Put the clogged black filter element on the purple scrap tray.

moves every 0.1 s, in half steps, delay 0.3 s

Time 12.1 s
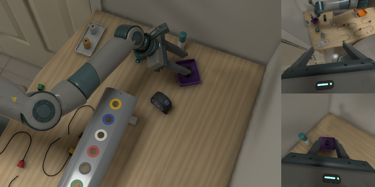C565 R536798415570572504506500400056e430744352 L411729463546581463440498420128e350600517

R480462500
hold
hold
hold
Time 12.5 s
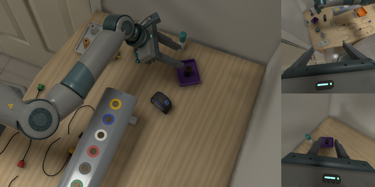C565 R530786415570572504506500400056e430741345 L411729463546581463440498420128e350600518

hold
hold
hold
hold
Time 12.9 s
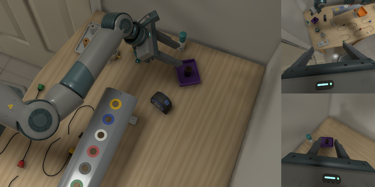C565 R529785415569572504506500400056e430740345 L411729463546581463440498420128e350600518

hold
hold
hold
hold
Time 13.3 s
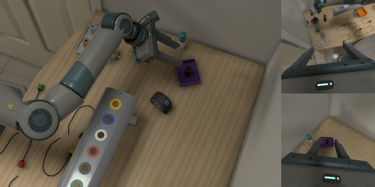C565 R529785415569572504506500400056e430740345 L411729463546581463440498420128e350600517

hold
hold
hold
hold
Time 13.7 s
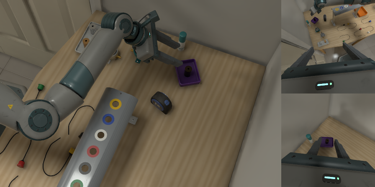C565 R529785415569572504506500400056e430740345 L411729463546581463440498420128e350600517

done
